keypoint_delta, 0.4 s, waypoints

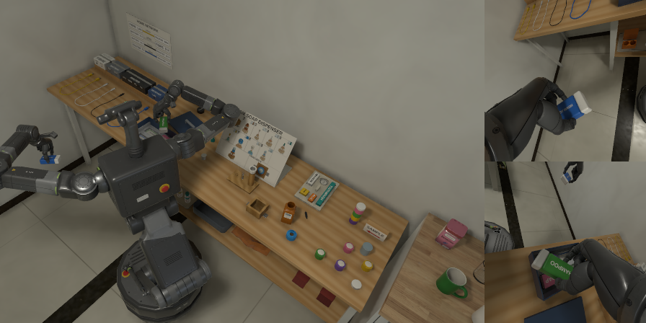R -336 1268 1472, 11 99 1, -99 11 -11, 23, tips 15 20 124, 15 72 126, 6 45 62, -10 43 56, -22 42 51. L -875 1345 1236, 4 97 -25, 11 -25 -96, 28, tips 16 -17 124, 15 -74 125, 6 -45 63, -10 -43 56, -22 -42 51. Base. Camera 1482, 6 72 69, 100 -8 0

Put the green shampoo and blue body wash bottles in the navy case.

R503500500483501499513498502t501517496i502482496m500499501r500500501l500500500 L502499501499503513502495484t501482497i502518496m500500500r500501500l500500500 B503504510
